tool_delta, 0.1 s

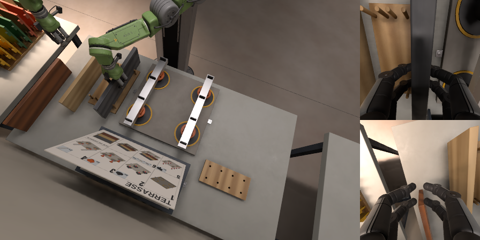R -561 715 667, 0 100 0, 84 0 -54, 14, tips 18 -15 147, 18 15 147, -18 15 146, -18 -15 147. L -278 794 480, 0 100 0, 93 0 -38, 14, tips 18 15 146, 18 -15 146, -18 -15 146, -18 15 146. Base. Camera 1691, 5 94 33, 100 -6 0

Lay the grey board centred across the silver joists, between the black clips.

R501500500500500500501t500500499i500500500m500499500r500500500 L499500451500500500486t500476488i500536479m500536479r500464479 B500500500
